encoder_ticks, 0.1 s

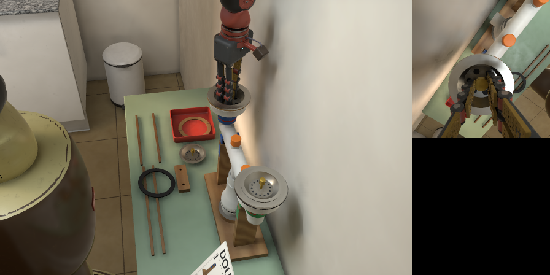R joints -13 13 31 90 0 47 -116, 583 133 328, -1 0 -100, -77 -63 1, 24. Torso joints 418. Camera 351 -675 1011, 15 69 -71, 98 -19 2
1895,2196,2396,3068,2047,2581,730,24,418

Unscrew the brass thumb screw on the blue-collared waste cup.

1894,2196,2396,3068,2046,2581,731,37,418
